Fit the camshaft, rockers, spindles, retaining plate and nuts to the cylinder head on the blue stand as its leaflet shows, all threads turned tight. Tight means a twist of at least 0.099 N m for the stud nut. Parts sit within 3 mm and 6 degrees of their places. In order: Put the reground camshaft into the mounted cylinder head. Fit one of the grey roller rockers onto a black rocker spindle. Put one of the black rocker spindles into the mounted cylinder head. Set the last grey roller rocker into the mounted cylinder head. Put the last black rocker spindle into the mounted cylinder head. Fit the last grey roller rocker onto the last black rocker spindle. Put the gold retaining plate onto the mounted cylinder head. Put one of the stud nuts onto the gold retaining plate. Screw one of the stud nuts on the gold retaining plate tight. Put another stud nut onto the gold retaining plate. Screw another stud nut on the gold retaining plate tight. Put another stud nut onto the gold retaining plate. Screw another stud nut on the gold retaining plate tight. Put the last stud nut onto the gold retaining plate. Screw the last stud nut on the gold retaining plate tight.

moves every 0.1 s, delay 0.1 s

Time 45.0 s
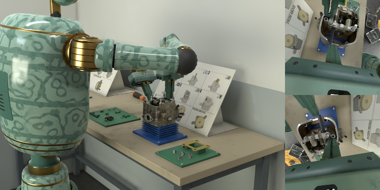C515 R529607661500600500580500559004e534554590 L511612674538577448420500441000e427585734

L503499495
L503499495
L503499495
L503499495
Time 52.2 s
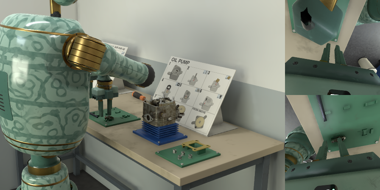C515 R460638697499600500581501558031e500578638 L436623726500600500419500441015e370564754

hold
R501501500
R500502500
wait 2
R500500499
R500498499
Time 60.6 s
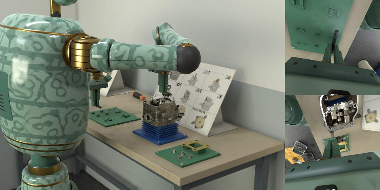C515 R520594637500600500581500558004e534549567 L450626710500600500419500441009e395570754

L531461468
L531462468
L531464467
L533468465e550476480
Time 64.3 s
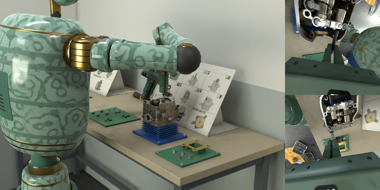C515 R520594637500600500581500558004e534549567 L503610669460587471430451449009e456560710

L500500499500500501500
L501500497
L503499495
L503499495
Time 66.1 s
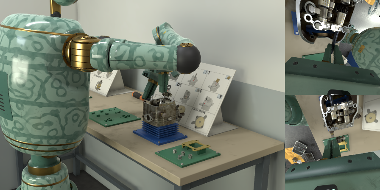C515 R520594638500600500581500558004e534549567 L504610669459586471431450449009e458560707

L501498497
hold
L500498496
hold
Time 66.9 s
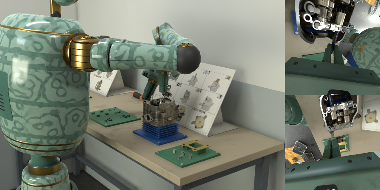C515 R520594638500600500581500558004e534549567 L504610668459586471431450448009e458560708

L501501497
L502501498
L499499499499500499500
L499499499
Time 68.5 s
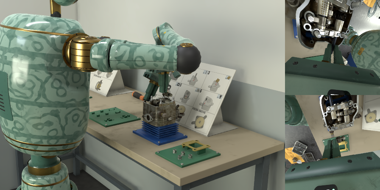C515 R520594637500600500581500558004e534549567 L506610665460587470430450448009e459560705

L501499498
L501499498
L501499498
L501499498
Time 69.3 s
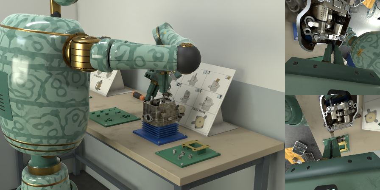C515 R520594637500600500581500558004e534549567 L507610664460586469431450448009e459560703

L501499497
L502499497
hold
L500499499500500500500
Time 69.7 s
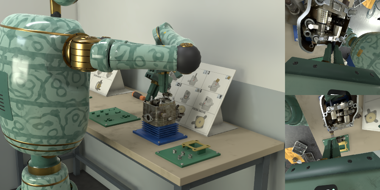C515 R521594637500600500581500558004e534549567 L507610663461586469431450448009e460560702

L500500499
L501500498
L501500498
L501499498
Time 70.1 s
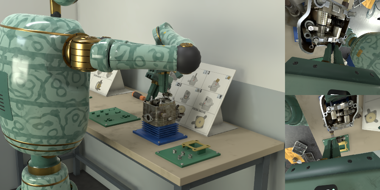C515 R520594637500600500581500558004e534549567 L508610662461586469431450449009e460560701

L501499498
L501499498
L501499498
L501499498499500500500
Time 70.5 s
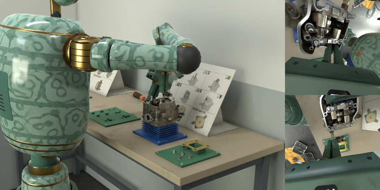C515 R520594637500600500581500558004e534549567 L508610662461586469431450448009e460560699

L501500498
L501499497
L501499497
L501500498
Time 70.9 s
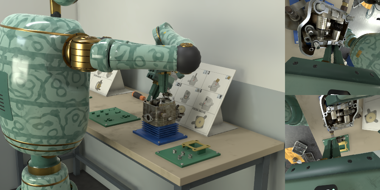C515 R521594637500600500581500558004e534549567 L509610661460586468431449449009e461560698

L501500498
hold
L501499498499499499500
L501499497
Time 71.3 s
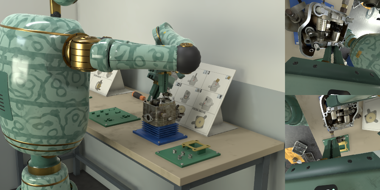C515 R520594638500600500581500558004e534549567 L509610660460586468430449449009e461560697

hold
L502499496
L502499496500500500500
hold
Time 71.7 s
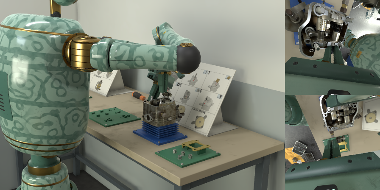C515 R520594638500600500581500558004e534549568 L509610660460586469430449449009e461559696

L501499497500500500500
L500499497499500500500
L500500499500500500500
hold
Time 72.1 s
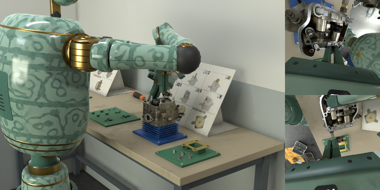C515 R520594638500600500581500558004e534549567 L510610660460586469430449450009e462559695

hold
hold
hold
L498500502
L496500505
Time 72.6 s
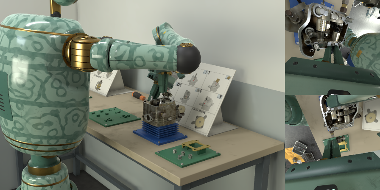C515 R520594637500600500581500558004e534549567 L509610660460586469430449450009e461559696

L494499507
L494499507
L494500507
L495500506
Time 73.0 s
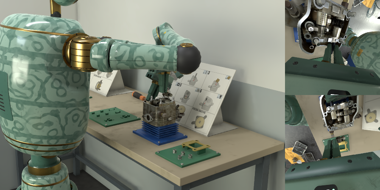C515 R520594637500600500581500558004e534549567 L507610663460586469430450449009e460560702

L497499504
hold
hold
hold
L499500500500500500510
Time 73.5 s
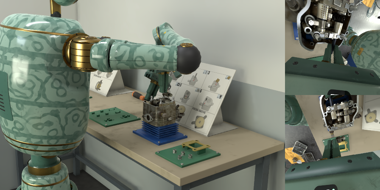C515 R521594637500600500581500558004e534549567 L506610665460586469430449449009e459560703

L499500500500500500507
hold
hold
hold
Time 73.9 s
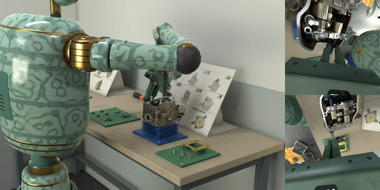C515 R520594637500600500581500558004e534549567 L506610665460586469430449449016e459561704

hold
R493500508 L503491502
R487500517 L506484505500500499484
R484501523 L505487506499499496500
R484503522 L501494505498498492500
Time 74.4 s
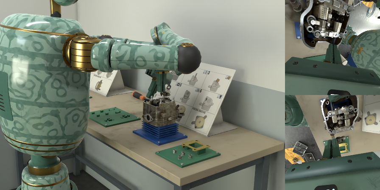C515 R517594642500600500582500558004e535549575 L508606666461587469430450449000e459558704

R489507515500500499500 L497499505497497488500
R494510507 L494502505496496484500
R498512502500500500500 L494502505495496482500
R499513500 L494501505494496481500
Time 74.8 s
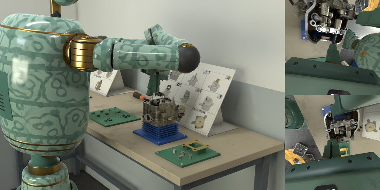C515 R513598648501600500581500558004e535552580 L507606668481591463423463448000e450565721

L494501505494496481500
R500502500 L493501505494496481500
L493500505494496481500
L494500505494496481500
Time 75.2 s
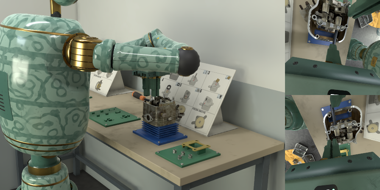C515 R513601648500600499582500558004e535553580 L505606671511588455418482445000e435576733

R499499499 L494500505494496483500
L495500504495497486500
L497502502496498490500
L498504501498498494500
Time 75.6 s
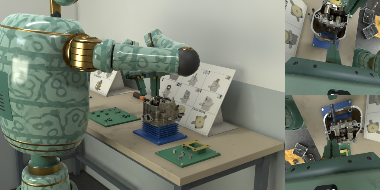C515 R513601648500600499581500558004e535553580 L503606673534579449419498442000e423586736

L499507499499499497500
L500510498
L501511497
L501511497
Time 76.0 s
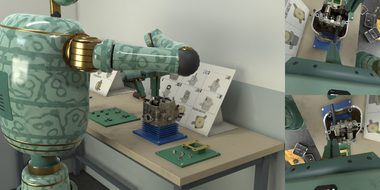C515 R513601648500600499582500558004e535553580 L503609673538577448420500441000e421590735

L501507498
hold
hold
hold
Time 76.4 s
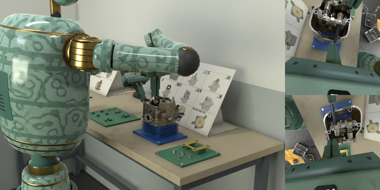C515 R513601648500600499581500558004e535553580 L503612672538577448420500441000e421591734

R500503500
R501505500
R500503500
hold
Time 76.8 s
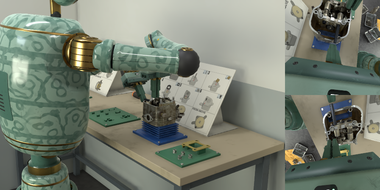C515 R514603648500600499582500558004e534554580 L503612672538577448420500441000e421591734

hold
hold
R500503500
R500506500
R500507500
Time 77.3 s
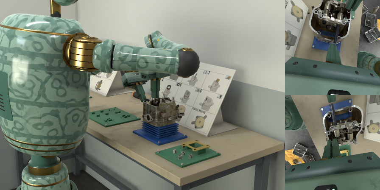C515 R514604648500600499582500558004e534555580 L503612672538577448420500441000e421591734

R499508500
R499508500500501500490
R500506499
R500499500500500500500
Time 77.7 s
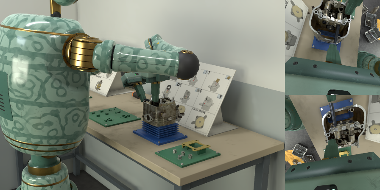C515 R513607648500600499582500557000e534557580 L503612672538577448420500441000e421591734

hold
hold
hold
hold
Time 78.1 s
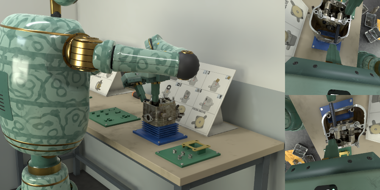C515 R513607648500600499582500557000e534556580 L503612672538577448420500441000e421591734

R499490500500500500512
R499480499
R499476499
R500479500
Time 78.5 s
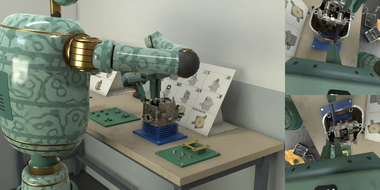C515 R513601648500600499582500557012e535552580 L503612672538577448420500441000e421591734

R500488500
hold
hold
hold
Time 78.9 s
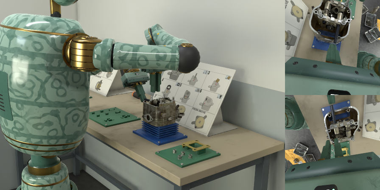C515 R513597648500600499582500557012e535551581 L503612672538577448420500441000e421591734

R501500500502502503500
R503501499505504507500
R505503498508507512500
R506504499510509515500
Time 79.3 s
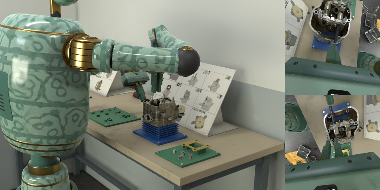C515 R515597648490599506585505553012e534555575 L503612672538577448420500441000e421591734

R507504499511510517500
R508503499511510519500
R508503498510510520500
R507502498509509519500
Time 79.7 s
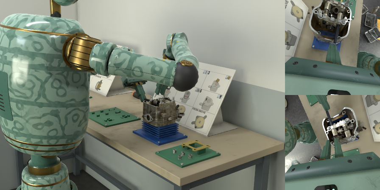C515 R518599647465590525588522541012e531564564 L503612672538577448420500441000e421591734

R506501499507508517500
R505502500505506513500
R500505501503503508500
R496507503502501504500
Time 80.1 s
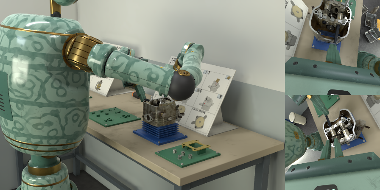C515 R520600647451579536586537536012e529569559 L503612672538577448420500441000e421591734

R496505502
hold
R499500500
hold
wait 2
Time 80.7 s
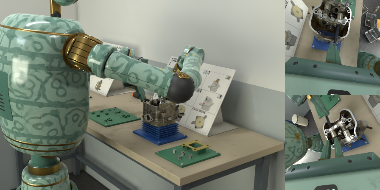C515 R519602648450578537585538536012e528570559 L503612672538577448420500441000e421591734

R498502501
R496505503
R495506504
R496505503
R497503501
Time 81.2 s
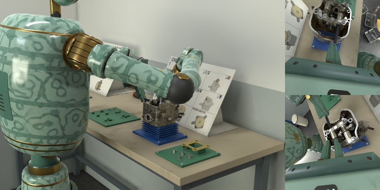C515 R518604649450579537585538536012e528571560 L503612672538577448420500441000e421591734

hold
hold
hold
R500500500499499499497
hold
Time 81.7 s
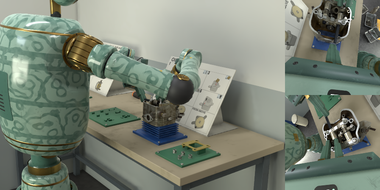C515 R517605650450579536585537536008e528571561 L503612672538577448420500441000e421591734

R500499500500500500497
hold
hold
hold
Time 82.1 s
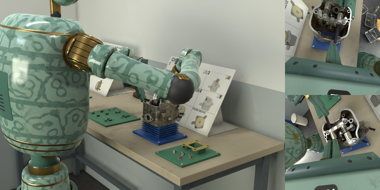C515 R517604650450579536585537536004e528571561 L503612672538577448420500441000e421591734

hold
R499500500500500500508
hold
hold
hold
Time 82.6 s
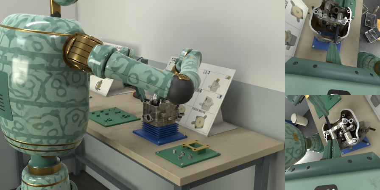C515 R517605650450579536585538536004e528571561 L503612672538577448420500441000e421591734

hold
hold
R500499500500500500504
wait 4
R498497499
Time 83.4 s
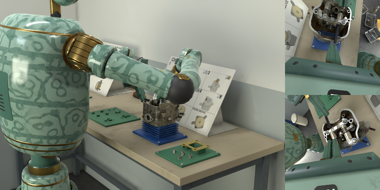C515 R517604650450579536585538536004e528571561 L503612672538577448420500441000e421591734

R497494498
R497491498500500499500
R497491499499499498500
R497493499497497494500
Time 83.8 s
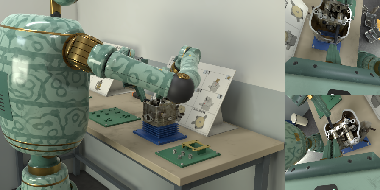C515 R516601649452581534586536537004e529570561 L503612672538577448420500441000e421591734

R497496499495495489500
R496496498493492484500
R496496498491490482500
R496497498490490481500
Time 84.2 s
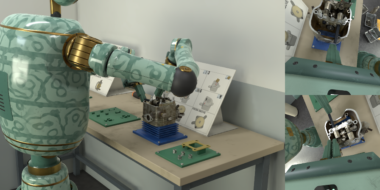C515 R515600648467592522588521543004e532564566 L503612672538577448420500441000e421591734

R496498498490490480500
R497500498490490481500
R498501498491491483500
R498501499493493487500
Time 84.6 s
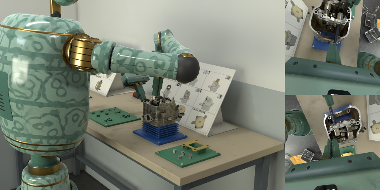C515 R514600648495600503583503555004e534556576 L503612672538577448420500441000e421591734

R498500499495495491500
hold
hold
R500500500500500500500
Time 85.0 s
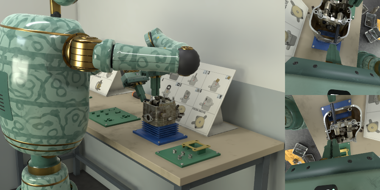C515 R514600647500600499581500558004e535553580 L503612672538577448420500441000e421591734

hold
hold
R499500500502500501500
R500501500504500503500
R500501500504501503500
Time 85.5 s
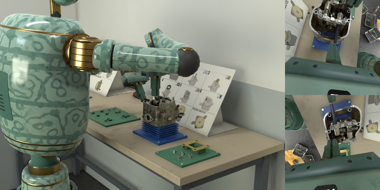C515 R514601648498600502581500558004e534554578 L503612672538577448420500441000e421591734

R500501500504501502500
R499502500502500502500
R499502500
R499502500
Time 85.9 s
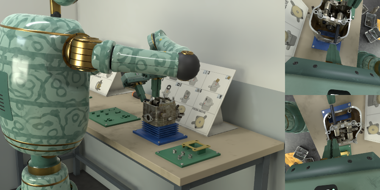C515 R514602648496600505582500558004e534556576 L503612672538577448420500441000e421591734

hold
hold
hold
R500503500
R500506500
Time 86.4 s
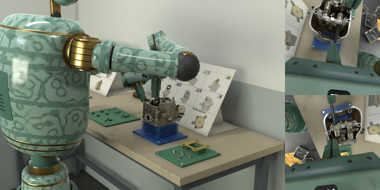C515 R513602648496600505582500558004e534557576 L503612672538577448420500441000e421591734

R500507500
R500507500
R500507500
R499506499
